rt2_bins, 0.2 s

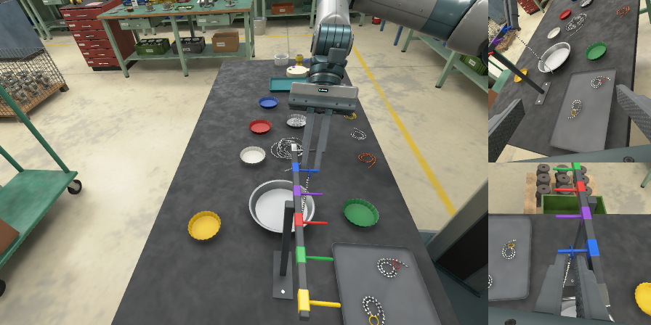R 571 -371 285, 59 41 -70, 57 -82 0, 13. L 532 74 274, -8 -87 -49, -86 31 -41, 128. Camera 878 -158 646, -41 -60 -69, -79 61 -7

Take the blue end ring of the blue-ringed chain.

0 128 128 128 128 128 128 236 128 128 128 128 128 128 0
